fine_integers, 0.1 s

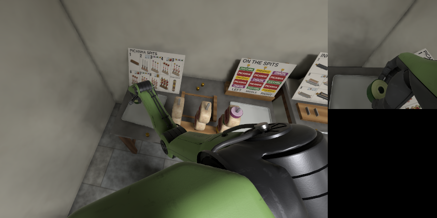R 615 -69 241, 2 -4 -100, 96 27 1, 41, tips 15 19 124, 24 74 125, 6 75 125, -10 42 56. Base. Camera 111 -27 953, 46 -20 -87, -40 -92 0
61515,-6948,24117,18779,24724,-276,4103,1541,1861,12449,2372,7432,12494,617,7495,12512,-994,4217,5580,0,0,0

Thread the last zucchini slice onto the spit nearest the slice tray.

61323,-7463,24599,19104,24599,-241,2650,1605,2742,12336,2333,7052,12429,609,7129,12416,-992,4220,5572,0,0,2
